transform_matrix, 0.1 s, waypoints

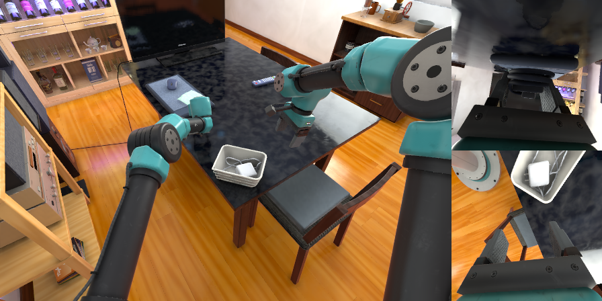R 642 -176 236, -5 19 -98, 90 43 3, 75. L 986 190 79, 74 22 -63, -28 96 0, 55. Camera 51 4 753, 70 4 -71, 5 -100 0
right matrix: -0.433 0.900 -0.054 0.642 0.881 0.435 0.189 -0.176 0.193 0.034 -0.981 0.236; gripper: 0.075
left matrix: -0.606 -0.284 0.743 0.986 -0.176 0.959 0.222 0.190 -0.776 0.004 -0.631 0.079; gripper: 0.055

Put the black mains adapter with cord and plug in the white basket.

right matrix: -0.060 0.998 -0.004 0.638 0.965 0.058 0.256 -0.221 0.255 0.012 -0.967 0.266
left matrix: -0.610 -0.281 0.741 0.986 -0.176 0.960 0.220 0.190 -0.773 0.004 -0.635 0.079; gripper: 0.052
